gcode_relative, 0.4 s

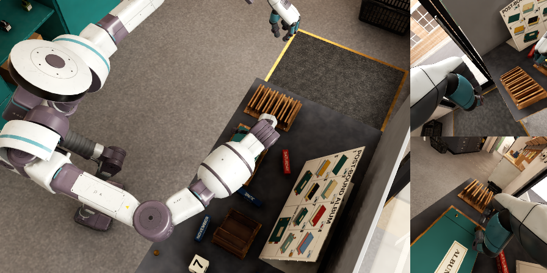R 830 146 909, 0 -1 -100, 15 99 -1, 8, tips 24 38 133, 26 79 136, 8 54 93. L 819 476 1124, -1 -1 -100, -97 26 0, 2, tips 21 -41 153, 24 -74 155, 9 -54 92. Base. Camera 845 -684 2372, -14 47 -87, 97 25 -1

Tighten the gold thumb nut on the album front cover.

T1 G91 G1 X-0.7 Y1.2 Z0.1 A0.4 B-0.2 C14.6 S8.5
T2 G91 G1 X0.0 Y0.0 Z0.0 A0.0 B0.0 C0.0 S2.5
